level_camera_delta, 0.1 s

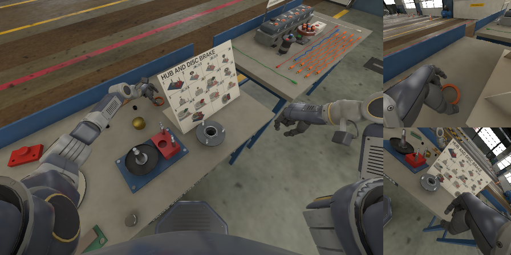R 314 446 272, 0 100 0, -71 0 71, 6, tips 15 32 124, 15 63 125, 6 43 74, -10 40 66, -21 40 59. L -192 616 595, 52 85 9, 16 0 -99, 54, tips 15 0 125, 15 -93 125, 7 -43 74, -10 -40 66, -22 -39 59. Base. Head 0 57. Camera 654, 0 84 54, 100 0 0

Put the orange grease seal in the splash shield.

R500500500500500500501t500500500i500500500m500500500r500500499l499500499 L499510499500500500501t500500500i500500500m500500499l500500500 B500500500
